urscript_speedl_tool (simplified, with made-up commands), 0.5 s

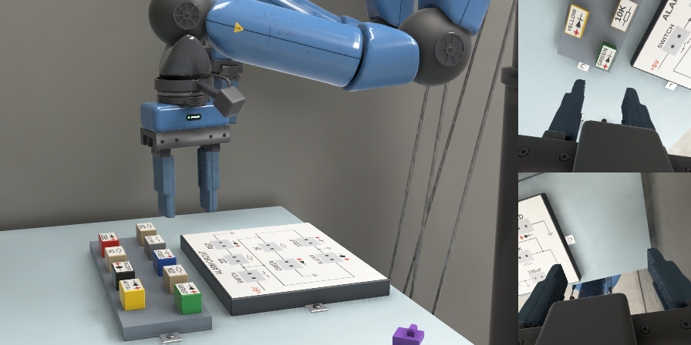R -65 193 1347, -4 100 -2, -22 1 97, 94. L -87 240 913, 1 100 0, 87 -1 49, 44. Camera 1197, 0 22 98, 100 0 0

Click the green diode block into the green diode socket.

right: speedl(in_tool([-0.002, 0.002, 0.000, -0.01, 0.00, 0.00]), a=5)
right: rq_move(0)
left: speedl(in_tool([0.013, -0.001, 0.009, 0.01, 0.00, 0.31]), a=5)
left: rq_move(135)
